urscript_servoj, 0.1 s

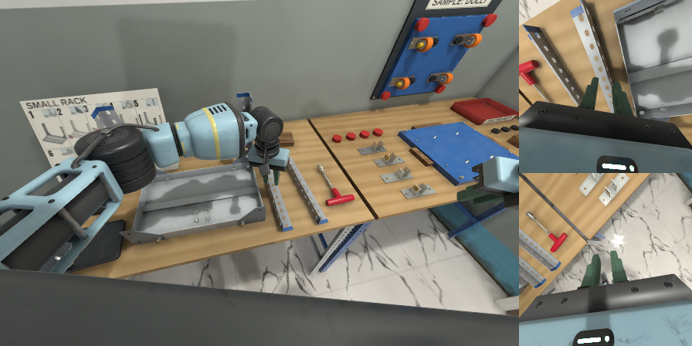R joints 108 86 -84 127 78 -85 -123, 405 -423 238, 33 -9 -94, -27 -96 0, 19. L joints 96 9 -90 67 86 -79 43, 537 0 93, -4 -12 -99, 26 96 -13, 26. Torso joints 477. Base. Head 5 49. Camera 142 6 576, 66 5 -75, 8 -100 0
servoj([1.8832, 1.5052, -1.4702, 2.2188, 1.3553, -1.4779, -2.1550]) # right
rq_move(211) # right
servoj([1.6752, 0.1495, -1.5777, 1.1742, 1.5092, -1.3828, 0.7519]) # left
rq_move(195) # left
set_torso([0.477])
set_base([0.000, 0.000, 0.0000])
set_head([0.0807, 0.8503])

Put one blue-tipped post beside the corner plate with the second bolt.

servoj([1.8819, 1.5045, -1.4712, 2.2180, 1.3547, -1.4769, -2.1547]) # right
servoj([1.6645, 0.1209, -1.5910, 1.1319, 1.4694, -1.3897, 0.9730]) # left
set_head([0.0818, 0.8502])
